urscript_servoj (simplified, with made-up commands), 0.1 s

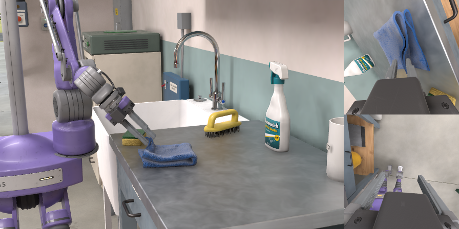R joints -11 -2 79 -2 82 11, 392 -97 1108, 0 0 -100, 0 -100 0, 80. L joints 6 -22 122 -42 69 -25, 254 357 943, 20 65 -73, -42 -62 -66, 20. Torso joints 287. Camera 1512 -8 1324, -92 32 -23, 34 94 -2
right: servoj([-0.1989, -0.0316, 1.3843, -0.0267, 1.4380, 0.2007])
right: rq_move(0)
left: servoj([0.1032, -0.3811, 2.1302, -0.7245, 1.1997, -0.4354])
left: rq_move(191)
set_torso([0.287])

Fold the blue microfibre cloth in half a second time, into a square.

right: servoj([-0.1999, -0.0297, 1.3846, -0.0275, 1.4381, 0.2018])
left: servoj([0.3754, -0.3550, 1.9545, -0.3487, 1.1613, -0.9547])
left: rq_move(153)
